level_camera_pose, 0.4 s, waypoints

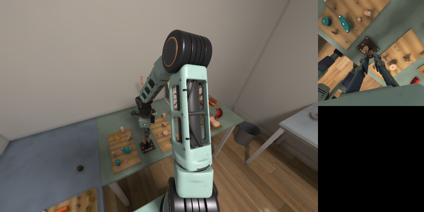R -75 640 473, 0 100 1, 8 -1 100, 19. Base. Camera 766, 0 64 77, 100 0 0
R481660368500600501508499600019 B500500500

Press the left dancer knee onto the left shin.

R482661368501600501490499600000
